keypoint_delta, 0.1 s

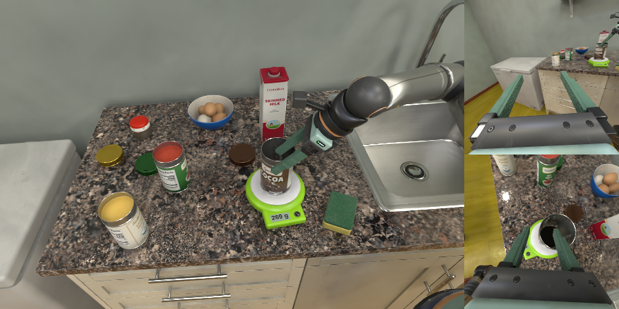R 76 482 442, -57 80 16, 26 0 96, 49. L -50 410 -236, -53 7 84, 85 7 53, 80. Camera 648, -4 72 69, 100 6 0

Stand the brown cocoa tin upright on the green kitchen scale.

R527457493501501500501501500 L500500500
